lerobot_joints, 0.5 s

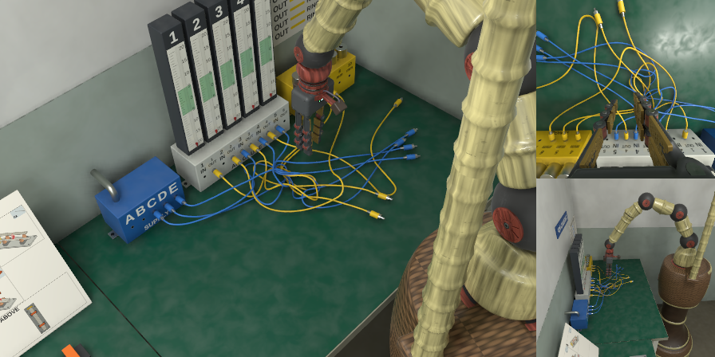R joints -9 30 34 84 2 28 -17, 630 103 124, 6 2 -100, -41 91 0, 32. Torso joints 330. Base. Camera -370 521 1186, 64 -19 -74, -35 -93 -6
{"j1.pos": -9.2, "j2.pos": 30.4, "j3.pos": 33.7, "j4.pos": 84.0, "j5.pos": 1.9, "j6.pos": 28.2, "j7.pos": -16.5, "grip.pos": 25, "t1.pos": 329.8, "forward.pos": 0.0, "left.pos": 0.0, "turn_left.pos": 0.0}

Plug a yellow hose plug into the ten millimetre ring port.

{"j1.pos": -9.2, "j2.pos": 30.4, "j3.pos": 33.7, "j4.pos": 84.0, "j5.pos": 1.9, "j6.pos": 28.2, "j7.pos": -16.4, "grip.pos": 25, "t1.pos": 329.9, "forward.pos": 24.7, "left.pos": -59.0, "turn_left.pos": 0.1}
